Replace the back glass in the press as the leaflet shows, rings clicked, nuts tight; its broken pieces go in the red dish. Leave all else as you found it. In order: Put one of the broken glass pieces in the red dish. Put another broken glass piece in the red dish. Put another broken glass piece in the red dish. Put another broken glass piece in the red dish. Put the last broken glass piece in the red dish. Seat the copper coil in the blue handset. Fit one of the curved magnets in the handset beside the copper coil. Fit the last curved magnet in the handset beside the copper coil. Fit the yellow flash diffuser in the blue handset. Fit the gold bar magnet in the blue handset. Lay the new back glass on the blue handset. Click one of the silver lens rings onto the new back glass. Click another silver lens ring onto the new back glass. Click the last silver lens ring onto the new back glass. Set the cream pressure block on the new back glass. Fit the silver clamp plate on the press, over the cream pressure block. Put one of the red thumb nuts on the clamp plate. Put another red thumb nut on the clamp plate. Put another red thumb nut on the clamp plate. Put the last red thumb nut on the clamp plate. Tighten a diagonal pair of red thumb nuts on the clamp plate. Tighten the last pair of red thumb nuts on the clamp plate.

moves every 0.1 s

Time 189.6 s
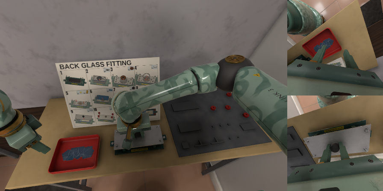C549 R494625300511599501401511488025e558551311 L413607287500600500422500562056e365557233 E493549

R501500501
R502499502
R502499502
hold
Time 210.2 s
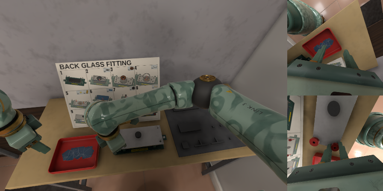C549 R472624290500600500560500420022e543563307 L413607287500600500422500562056e365557233 E493549

R501501499500500500511
hold
R500500499
hold
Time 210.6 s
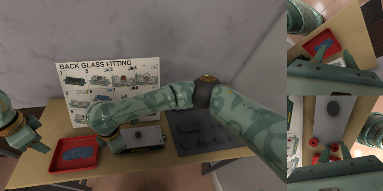C549 R472625290500600500560500420033e543563306 L413607287500600500422500562056e365557233 E493549

R500490500
R501475500
R515473504500502500500
R538485510500507500500e538490509
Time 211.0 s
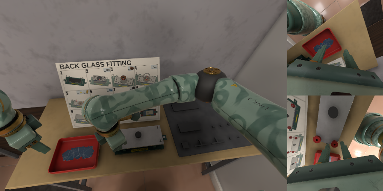C549 R475617290500600500560500420033e546557309 L413607287500600500422500562056e365557233 E493549

R555495515500511499500e555496507
R562500517500513499500e561495502
R562500517500515498500e562495496
R561500516500517498500
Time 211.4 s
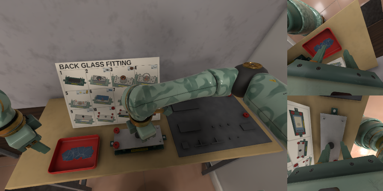C549 R500616298501600501543500410033e572555309 L413607287500600500422500562056e365557233 E493549

R562500516500518498500
R563500517500518498500
R562500517500519498500
R561500516500520498500
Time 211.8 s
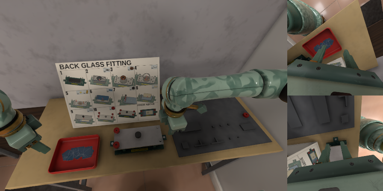C549 R528616305503600500516500401033e599552301 L413607287500600500422500562056e365557233 E493549

R562500516500520497500
R562500516500520497500
R561500517500521498500
R562500517500521498500
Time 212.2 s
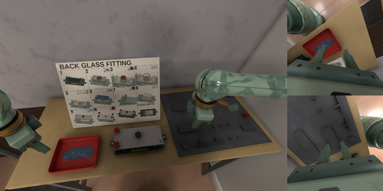C549 R555616313505600499485500401033e618548285 L413607287500600500422500562056e365557233 E493549

R562500516500520498500
R561500516500520498500
R561499517499520498500
R562499517499519498500
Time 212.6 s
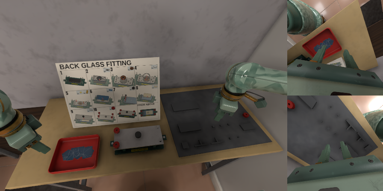C549 R579616320507600497459500409033e628545272 L413607287500600500422500562056e365557233 E493549

R561500516500518498500
R561500516500518499500
R560501517500517499500
R557503516500515498500
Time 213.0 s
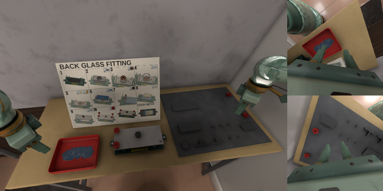C549 R609616328507600493433499426033e631544266 L413607287500600500422500562056e365557233 E493549

R551509514500512498500
R539519511500510499500
R526525508500508499500
R512525504500505498500
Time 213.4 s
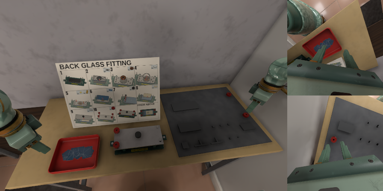C549 R627624333506599490421499438033e630547268 L413607287500600500422500562056e365557233 E493549

R503518501
hold
R499501500
hold
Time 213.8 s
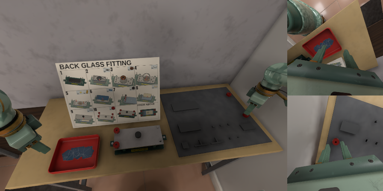C549 R628628333507599490420500439033e629549270 L413607287500600500422500562056e365557233 E493549

hold
hold
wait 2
R500507497
R501514495
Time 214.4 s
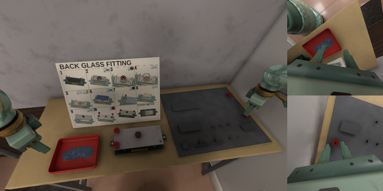C549 R628631332508599490421500439033e629549270 L413607287500600500422500562056e365557233 E493549

R501513497500501500500
R500511499
R500510500
R500509500
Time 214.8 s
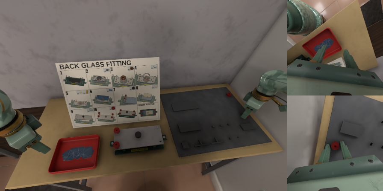C549 R628636332507599490420500440033e628551270 L413607287500600500422500562056e365557233 E493549

R500505500
hold
hold
R500501500500500500467
hold
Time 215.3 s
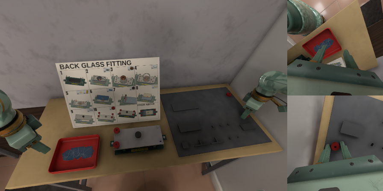C549 R628637332507599490420500440024e628551271 L413607287500600500422500562056e365557233 E493549

hold
hold
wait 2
R499486499
R496470499500501501500
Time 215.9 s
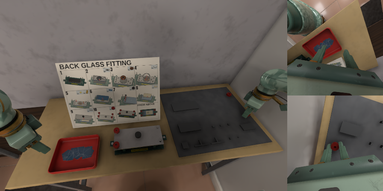C549 R628632332507599491420500440024e628550270 L413607287500600499422500562056e365557233 E493549

R483460496500503501500
R468460494499505500500
R455472493499506500500e501489501
R445486492499507501500
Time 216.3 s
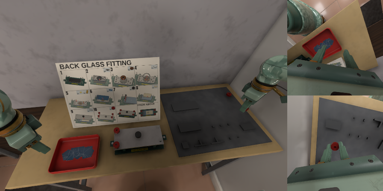C549 R612618330507599491415501447024e631545267 L413607287500600499422500562056e365557233 E493549

R439494491499508501500
R439498490498508500500
R438500490499508500500
R438500491499509501500
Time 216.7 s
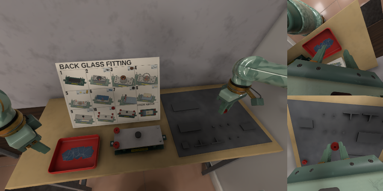C549 R585617326506599490409501458024e627545274 L413607287500600499422500562056e365557233 E493549

R438499491499509501500
R439499491500509501500
R438500490500509500500e474500531
R439500491499508500500
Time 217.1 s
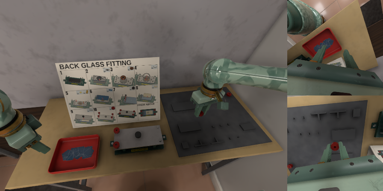C549 R558617322504599489404501471024e617547287 L413607287500600500422500562056e365557233 E493549

R439499491500508501500
R440499491500508501500
R441500491500507500500
R443500492500506500500
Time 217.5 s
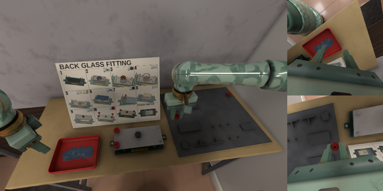C549 R531617318503599488402501482024e600547301 L413607287500600499422500562056e365557233 E493549

R450499493500505501500
R459500494500504501500
R471505496500503501500
R482509497500502501500
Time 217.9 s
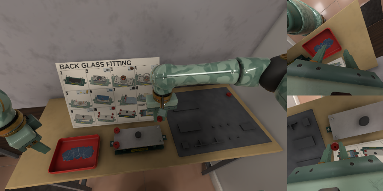C549 R515619316502599488401500488024e585548308 L413607287500600500422500562056e365557233 E493549

R491506498
hold
hold
R501500500
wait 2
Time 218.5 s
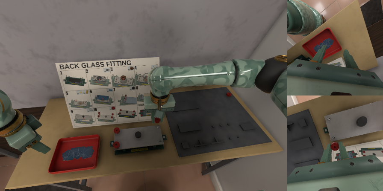C549 R514620315501599488401499488024e583549308 L413607287500600500422500562056e365557233 E493549

hold
R501501495
R502502491
R502502489
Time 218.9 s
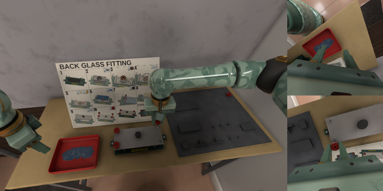C549 R514621313501599488401499488024e584550308 L413607287500600500422500562056e365557233 E493549

R502502490
R502502494
R501503498
R500503499
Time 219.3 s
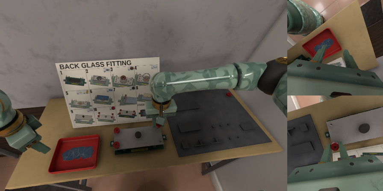C549 R515622311501599488401499488024e585550307 L413607287500600500422500562056e365557233 E493549

R500503499
R500506500
R500508500
R500505500
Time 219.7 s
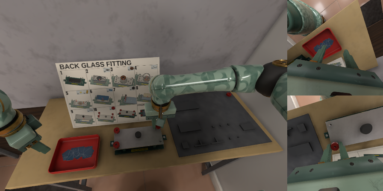C549 R514625311501599488401500488024e584552307 L413607287500600500422500562056e365557233 E493549

hold
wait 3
R501502500500500500510
R501502500500500500509
hold
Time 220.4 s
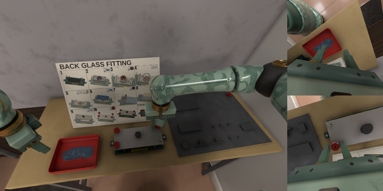C549 R515625311501599488401500488034e585552307 L413607287500600500422500562056e365557233 E493549

hold
R500490500
R500475500
R512473505501499500500
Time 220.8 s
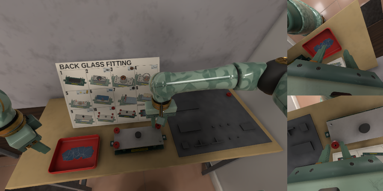C549 R515620311501599488401499488033e585549307 L413607287500600500422500562056e365557233 E493549

R535484514501497500500
R552494521501495500500
R558498524501494500500
R558499524502493500500
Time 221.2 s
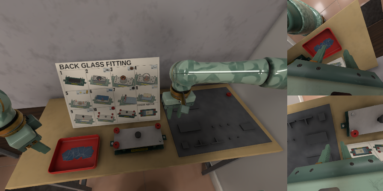C549 R535616319501599490402499481033e601546300 L413607287500600500422500562056e364557233 E493549

R557500524502492500500
R558500524502492500500
R559500525502492500500
R558499524503491500500
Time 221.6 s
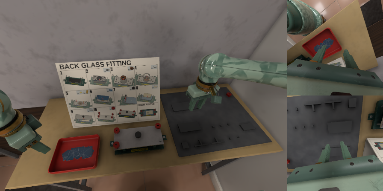C549 R557616329502600492404499471033e615546289 L413607287500600500422500562056e365557233 E493549

R558499524503491500500
R557499525503491500500
R557500525502491500500
R558500525502491500500
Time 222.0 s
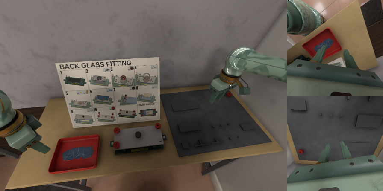C549 R586616342502600495410499456033e621546282 L413607287500600500422500562056e365557233 E493549

R558499525503492501500
R557500525503492501500
R554503524503493500500
R548510521503494499500
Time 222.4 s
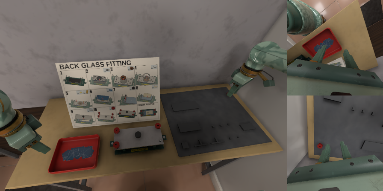C549 R612617352500600498416499445033e621548282 L413607287500600500422500562056e365557233 E493549

R537519517502495499500
R524524512502497500500
R511524507502498500500
R503518503
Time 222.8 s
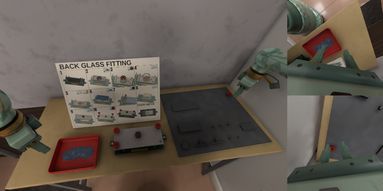C549 R624626357499600500419499441033e615553287 L413607287500600500422500562056e365557233 E493549

R499509501
hold
hold
hold
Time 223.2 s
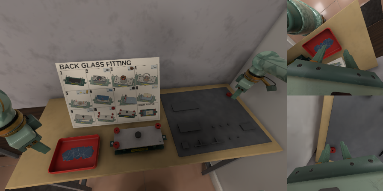C549 R624628357500600500420500441033e615554287 L413607287500600500422500562056e365557233 E493549

hold
hold
B504500500
B510500500
B515500500
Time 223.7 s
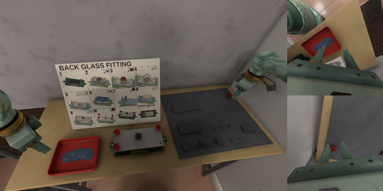C549 R624628358500600500420500441033e615555287 L413607287500600500422500562056e365557233 E493549

B518500500
B518500500
B515500500
B510500500
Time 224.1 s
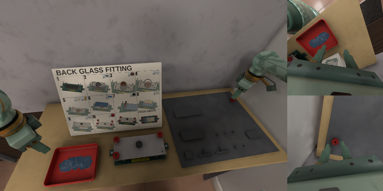C549 R624629357500600500420500441033e615554286 L413607287500600499422500562056e365557232 E493549

hold
hold
hold
hold
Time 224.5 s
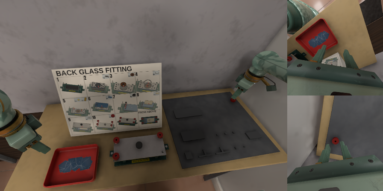C549 R624628358500600500420500441033e615554288 L413607287500600500422500562056e365557233 E493549

hold
hold
hold
R501507497
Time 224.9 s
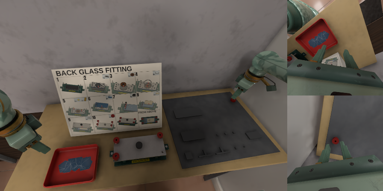C549 R624629357500600500420500441033e615554287 L413607287500600500422500562056e365557233 E493549

R501515495
R501515496
R500511498
R500509500
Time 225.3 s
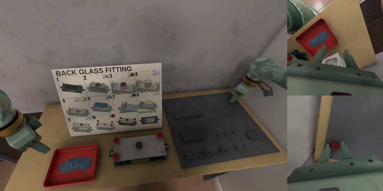C549 R624635356500600500420500441033e614557287 L413607287500600500422500562056e365557233 E493549

R500508500
R500506500
hold
R500500500500500500468
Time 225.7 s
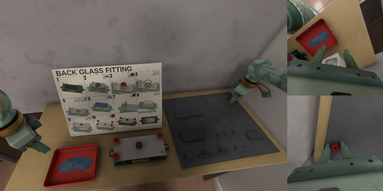C549 R624637356500600500420500441033e613559288 L413607287500600500422500562056e365557233 E493549

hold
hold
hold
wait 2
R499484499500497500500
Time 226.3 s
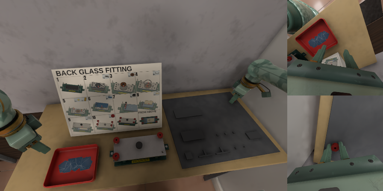C549 R624637356500600500420500441024e613559288 L413607287500600500422500562056e365557233 E493549

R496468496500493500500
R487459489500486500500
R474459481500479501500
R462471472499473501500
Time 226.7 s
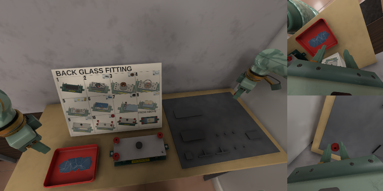C549 R618621352500600501433501425025e622551280 L413607287500600500422500562056e365557233 E493549

R454486466499469500500
R450495464499467500500
R449499463499465500500
R449500462499463500500e505497492
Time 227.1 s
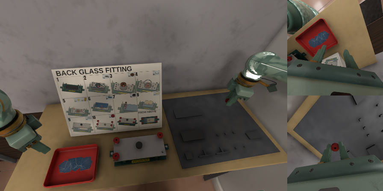C549 R597617337501600501477501403024e628549271 L413607287500600499422500562056e365557233 E493549

R448500462499461500500e502498497
R449500464499461500500e498502503
R450501464498460500500
R449500463498459500500
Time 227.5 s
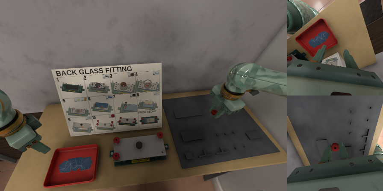C549 R574617321501600500537500407024e627549272 L413607287500600499422500562056e365557233 E493549

R449500463499460501500
R449500463500461501500
R449500463500462500500
R450500464499464500500
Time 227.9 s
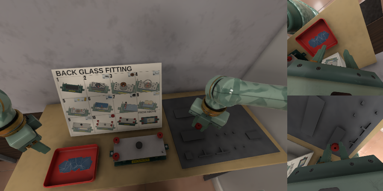C549 R552617305500600501583500444024e620554281 L413607287500600500422500562056e365557233 E493549

R450501464499465500500
R451500465500468500500
R454500467500472500500
R459500470499477500500
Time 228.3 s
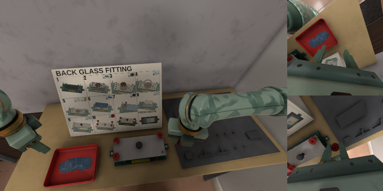C549 R530617289501600501599500490024e602561296 L413607287500600499422500562056e365557233 E493549

R466501476499482500500
R476505483500488501500
R485509489500493501500
R493507495500496500500
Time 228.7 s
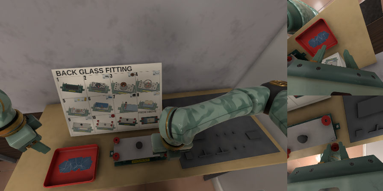C549 R518620281500600500599500511024e588565302 L413607287500600500422500562056e365557233 E493549

hold
hold
hold
hold
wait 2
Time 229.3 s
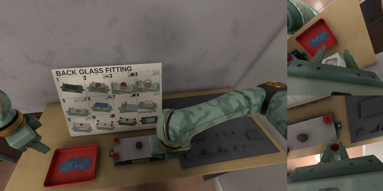C549 R518620281500600500599500512024e588565302 L413607287500600500422500562056e365557233 E493549

R499501508
R498502514
R499502510
R500502503500500501500
